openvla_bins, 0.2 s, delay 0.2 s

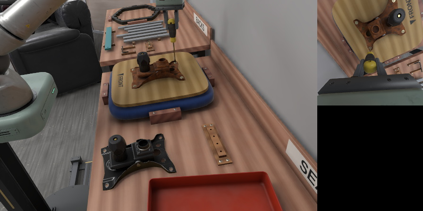R 58 -343 1099, 12 81 58, -96 -6 28, 31. Base. Camera 624, -11 -81 -58

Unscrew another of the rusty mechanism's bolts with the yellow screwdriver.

127 128 128 117 55 76 50 128 128 128
